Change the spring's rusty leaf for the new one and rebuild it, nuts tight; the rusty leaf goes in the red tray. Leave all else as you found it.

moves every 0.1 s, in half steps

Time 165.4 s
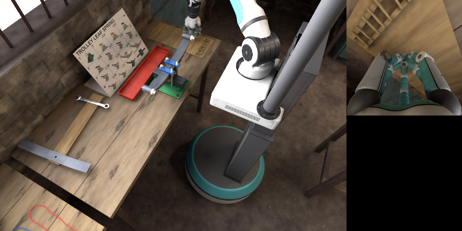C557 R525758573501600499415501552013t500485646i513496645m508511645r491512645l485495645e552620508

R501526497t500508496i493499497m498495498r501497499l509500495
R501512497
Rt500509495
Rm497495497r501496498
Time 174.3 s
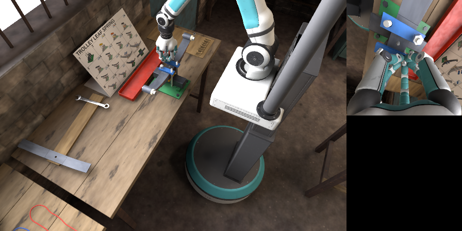C557 R487724488499600500435500576013t500485645i513496645m509510644r493512645l485495645e544582456

R505498502500396500500
R505498502500396500500
R505498502502396499500
R505498502502398499500
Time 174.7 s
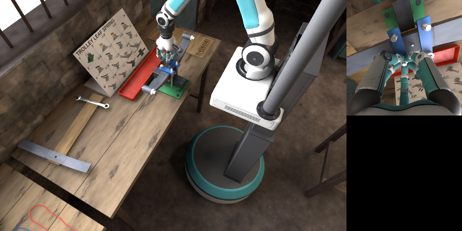C557 R487724488500600500400500507013t500486645i513496645m508511644r492513645l485495645e544582456

R505498502500398500500
R504498505500396500500
R503498503500396500500
R503498503500396500500
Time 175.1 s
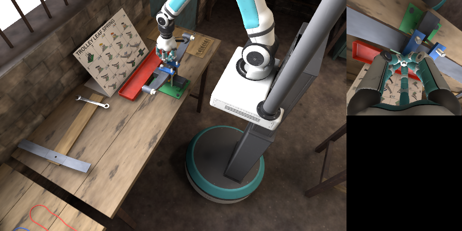C557 R487724488500600500425500434013t500486645i513496645m508511644r492513645l485495645e543582456

R503498503500396500500
R503498503501398502500t500507496r503488494l512506493
R503498503501398502500
R503498503502396499500
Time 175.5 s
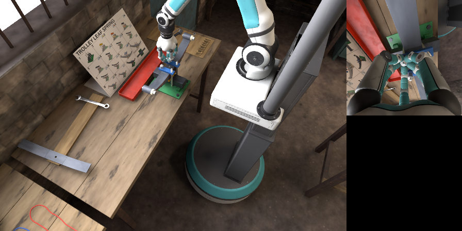C557 R487724488500600499493499400013t500486645i512496645m508511644r491513645l485495646e544582456

R503498503502402499500
R503498501500412500500
R503498501500440500500
R503500501500474500500i490501494r504488493
